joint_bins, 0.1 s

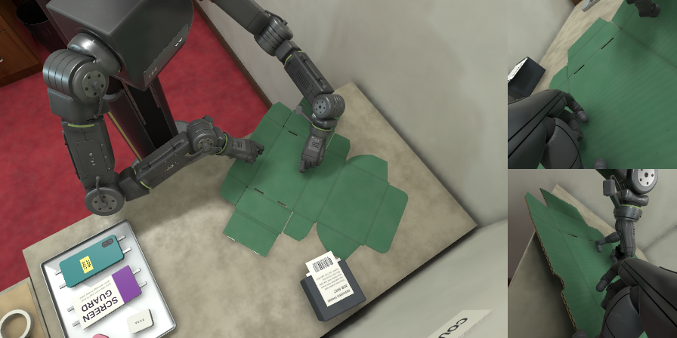R joints 10 33 -45 130 13 -69 26, 390 -49 35, 12 7 -99, 82 55 14, 34, tips 14 7 92, 13 69 91, 6 36 62, -9 33 55, -18 33 50. L joints 45 18 -49 71 70 -68 -50, 549 37 3, 0 0 -100, -17 99 0, 31, tips 11 -10 91, 13 -70 91, 5 -37 63, -8 -34 55, -18 -33 50. Torso joints 722. Base. Camera 597 -437 950, -17 36 -92, 88 48 3

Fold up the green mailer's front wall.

134 126 130 126 134 125 126 94 127 129 127 128 128 128 128 128 128 128 128 128 128 128 128 128 128 128 128 128 128 128 101 128 128 128 128 128 128 128 128 128 128 128 128 128 128 128 128 128 128 128
